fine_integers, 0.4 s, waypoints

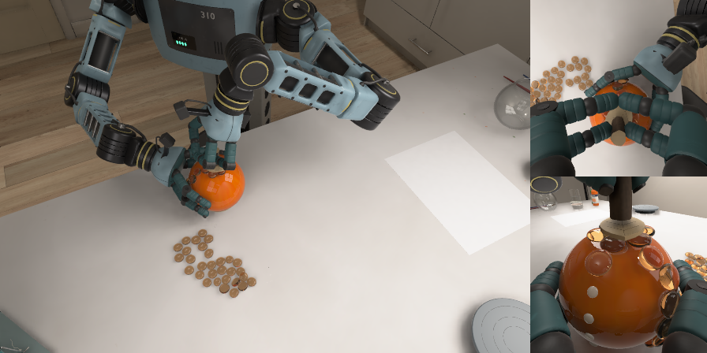R 463 182 52, -5 97 -25, 100 5 0, 112, tips 18 -68 130, 19 67 130, -19 66 130, -19 -67 131. L 481 172 139, 29 -34 -89, -76 -65 1, 0, tips 18 6 108, 19 -7 108, -19 -14 109, -19 13 109. Camera 911 440 719, -59 -20 -79, -32 95 0
46340,18186,5154,-13562,-14212,-10468,11170,1816,-6751,12990,1857,6722,12991,-1857,6630,13041,-1857,-6668,13054,48066,17164,13899,26154,-12002,6188,0,1838,640,10839,1857,-715,10783,-1857,-1378,10879,-1857,1319,10889

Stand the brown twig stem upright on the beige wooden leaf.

46364,18225,5119,-13561,-14209,-10486,10363,1862,-6389,13113,1957,6189,13189,-1757,5808,13340,-1757,-5556,13435,48047,17519,13418,26153,-12010,6178,0,1838,569,10809,1857,-610,10710,-1857,-1088,10709,-1857,1029,10716
